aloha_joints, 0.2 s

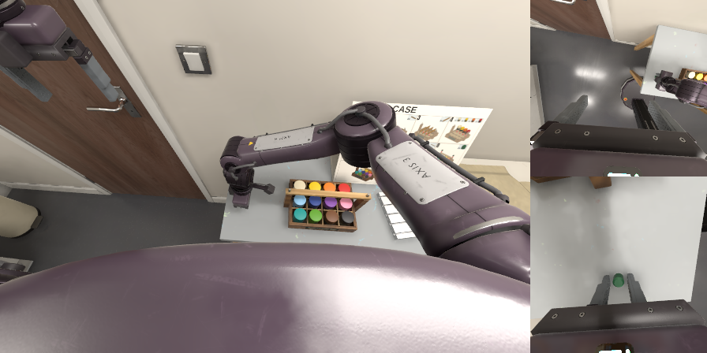R joints 73 -6 -117 70 -61 -8 86, 396 72 15, 0 0 -100, -99 13 0, 30. L joints -10 139 23 109 -77 47 129, 421 334 472, 0 0 -100, 0 -100 0, 110. Torso joints 886. Base. Head 0 62. Camera 120 3 728, 47 0 -88, 0 -100 0
[-0.169, 2.423, 0.396, 1.897, -1.351, 0.822, 2.247, 1.00, 1.269, -0.108, -2.046, 1.221, -1.057, -0.145, 1.495, 0.28, 0.886, 0.000, 0.000, 0.000, 0.000, 1.083]

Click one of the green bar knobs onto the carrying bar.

[-0.169, 2.423, 0.396, 1.897, -1.350, 0.822, 2.247, 1.00, 1.269, -0.109, -2.046, 1.220, -1.058, -0.145, 1.495, 0.00, 0.886, 0.000, 0.000, 0.000, 0.002, 1.081]
